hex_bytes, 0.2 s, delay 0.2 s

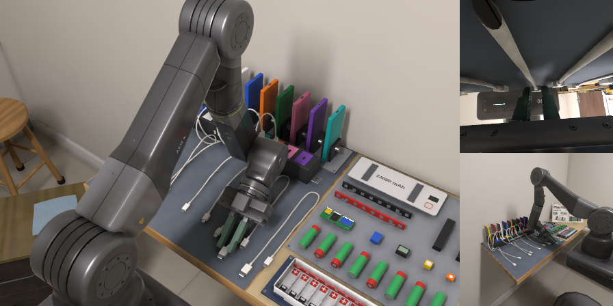R -22 821 598, -45 50 -74, 86 0 -52, 15. Base. Camera 836, -1 67 74, 100 2 0

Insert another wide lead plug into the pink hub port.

74D80078C7EC8247EAFFF800800800
